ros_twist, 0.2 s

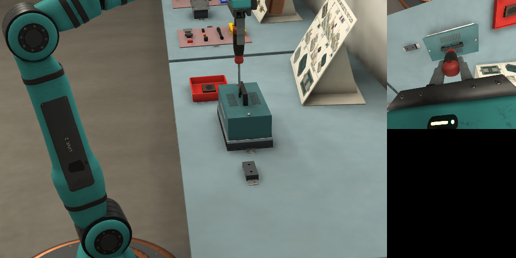R 492 -31 273, 0 0 -100, 35 94 0, 32. Base. Camera -268 -1447 782, 36 83 -43, 91 -42 -5

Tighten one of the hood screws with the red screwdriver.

twist: {linear: {x: -0.024, y: 0.009, z: 0.008}, angular: {x: 0.01, y: -0.02, z: 0.00}}
gripper: {position: 0.022}
cmd_vel: {linear: {x: 0.000, y: 0.000}, angular: {z: 0.00}}
